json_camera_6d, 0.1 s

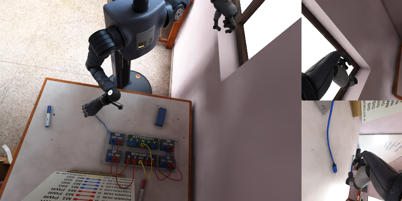R -387 47 975, -75 -8 66, -44 80 -41, 12, tips 18 28 106, 17 66 107, 6 44 74, -10 41 66, -21 39 60. L 328 -309 722, 17 68 71, -62 -49 62, 12, tips 17 -28 106, 17 -66 108, 6 -43 74, -10 -40 66, -21 -39 60. Base. Camera 1044, 16 -35 -92
{"right": {"position": [-0.387, 0.047, 0.975], "rotation": [0.492, 0.599, 0.632, -0.441, 0.797, -0.412], "gripper": 0.012, "thumb": [0.018, 0.028, 0.106], "index": [0.017, 0.066, 0.107], "middle": [0.006, 0.044, 0.074], "ring": [-0.010, 0.041, 0.066], "little": [-0.021, 0.039, 0.060]}, "left": {"position": [0.328, -0.309, 0.722], "rotation": [-0.769, 0.543, -0.338, -0.616, -0.486, 0.620], "gripper": 0.012, "thumb": [0.017, -0.028, 0.106], "index": [0.017, -0.066, 0.108], "middle": [0.006, -0.043, 0.074], "ring": [-0.010, -0.040, 0.066], "little": [-0.021, -0.039, 0.060]}, "base": [0.000, 0.000, 0.000]}

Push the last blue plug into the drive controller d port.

{"right": {"position": [-0.388, 0.047, 0.995], "rotation": [0.490, 0.593, 0.638, -0.461, 0.798, -0.388], "gripper": 0.012, "thumb": [0.018, 0.028, 0.106], "index": [0.017, 0.066, 0.107], "middle": [0.006, 0.044, 0.075], "ring": [-0.010, 0.041, 0.066], "little": [-0.022, 0.040, 0.059]}, "left": {"position": [0.328, -0.308, 0.722], "rotation": [-0.769, 0.543, -0.338, -0.615, -0.485, 0.621], "gripper": 0.012, "thumb": [0.017, -0.028, 0.106], "index": [0.017, -0.066, 0.108], "middle": [0.006, -0.043, 0.074], "ring": [-0.010, -0.040, 0.067], "little": [-0.021, -0.039, 0.060]}, "base": [0.000, 0.000, 0.000]}
